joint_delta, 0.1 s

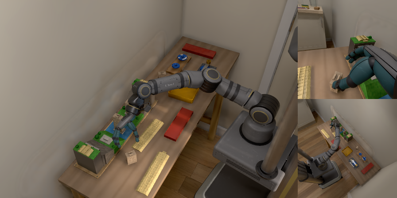R joints -5 74 89 59 134 -56 -168, 418 476 109, -51 32 -80, 53 85 0, 63, tips 13 1 104, 17 76 105, 3 77 105. Torso joints 408. Base. Camera -119 992 1095, 45 -54 -71, -78 -62 -2

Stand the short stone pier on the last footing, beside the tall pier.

R479532504492502493456499t500500500i500499500m500500500 B500500500
